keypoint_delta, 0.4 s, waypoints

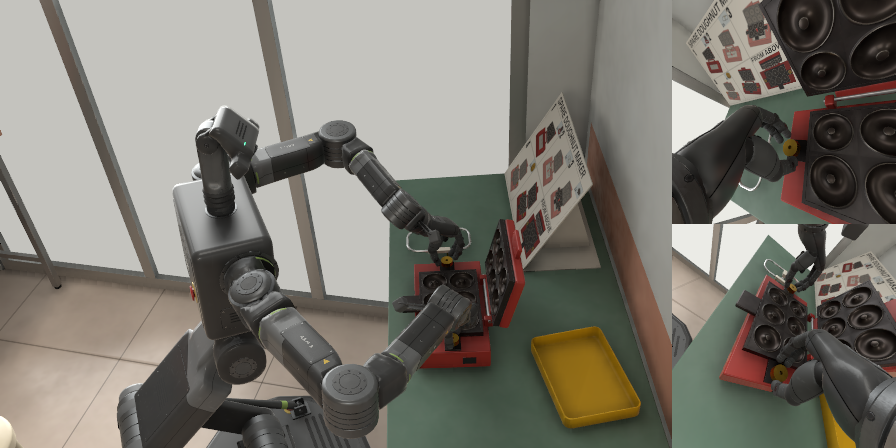R 96 1283 1164, -1 100 0, 27 0 96, 29, tips 15 24 124, 24 69 125, 6 69 125, -10 43 56, -22 42 51. L 111 1282 1423, 0 100 1, -87 0 -50, 30, tips 16 -24 124, 24 -69 125, 6 -69 125, -10 -42 57, -22 -41 52. Base. Camera 1372, -8 62 78, 99 12 0

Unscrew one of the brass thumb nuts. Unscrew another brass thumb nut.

R500500500470501516530501485t500500500i500501500m500501500r500498506l501498505 L500499499490500532511500465t499502500i500498500m500498500r500501506l501501507 B500500500
